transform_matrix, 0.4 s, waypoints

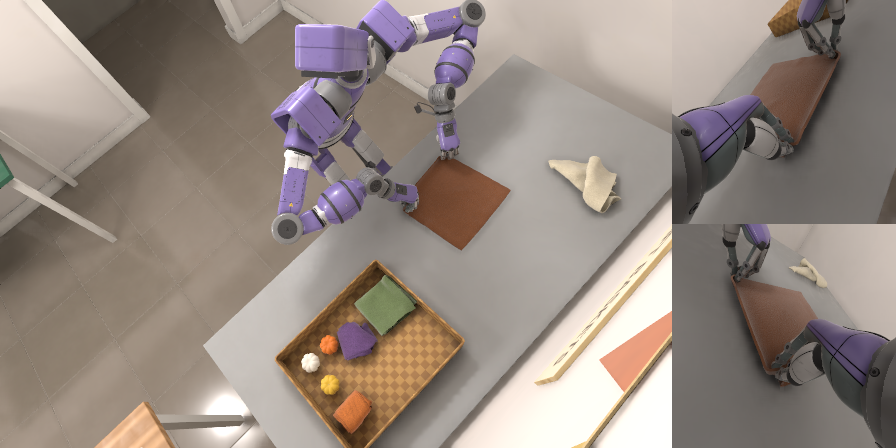R 360 -111 28, 0 0 -100, 76 65 0, 0, tips 14 41 125, 27 50 126, 3 50 126, -13 47 122. L 357 120 29, 1 0 -100, -77 64 0, 0, tips 16 -43 125, 23 -54 127, 3 -49 126, -13 -47 122. Base. Camera 790 -619 1311, -40 21 -89, 75 63 -19
right matrix: -0.649 0.761 0.003 0.360 0.761 0.649 -0.001 -0.111 -0.002 0.001 -1.000 0.028; gripper: 0.000; thumb: 0.014 0.041 0.125; index: 0.027 0.050 0.126; middle: 0.003 0.050 0.126; ring: -0.013 0.047 0.122
left matrix: -0.636 -0.772 0.005 0.357 -0.772 0.636 -0.001 0.120 -0.003 -0.005 -1.000 0.029; gripper: 0.000; thumb: 0.016 -0.043 0.125; index: 0.023 -0.054 0.127; middle: 0.003 -0.049 0.126; ring: -0.013 -0.047 0.122
base: 0.000 0.000 0.000

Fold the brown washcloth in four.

right matrix: -0.604 0.797 -0.031 0.370 0.797 0.603 -0.023 -0.111 0.000 -0.039 -0.999 0.044; thumb: 0.018 0.064 0.115; index: 0.020 0.036 0.119; middle: 0.004 0.043 0.122
left matrix: -0.584 -0.812 -0.028 0.368 -0.812 0.583 0.018 0.119 0.002 0.034 -0.999 0.045; thumb: 0.018 -0.065 0.115; index: 0.020 -0.037 0.120; middle: 0.004 -0.042 0.122
